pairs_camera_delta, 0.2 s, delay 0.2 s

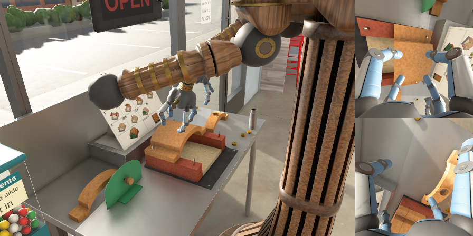R 113 -126 1678, -9 87 49, 64 42 -64, 147, tips 0 -86 179, 141 0 162, 0 80 179, -140 0 162. L -9 17 1266, -24 80 56, -90 4 -44, 91, tips 0 55 178, 55 0 179, 0 -55 179, -55 0 178. Base. Camera 787, -4 -90 -43

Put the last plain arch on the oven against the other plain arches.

R: position x=+6 y=+8 z=+1 rotation rx=+4.1 ry=-15.3 rz=-4.1 grip=-29 thumb thumb_x=+0 thumb_y=+13 thumb_z=+0 index index_x=+5 index_y=+0 index_z=-5 middle middle_x=+0 middle_y=-19 middle_z=+0 ring ring_x=-5 ring_y=+0 ring_z=-5 | L: position x=-62 y=+23 z=-37 rotation rx=+1.1 ry=-11.8 rz=-12.7 grip=-1 thumb thumb_x=+0 thumb_y=+0 thumb_z=+0 index index_x=+0 index_y=+1 index_z=+0 middle middle_x=+0 middle_y=+0 middle_z=+0 ring ring_x=+0 ring_y=+1 ring_z=+0 | base forward=+0 left=+0 turn_left=+0.0
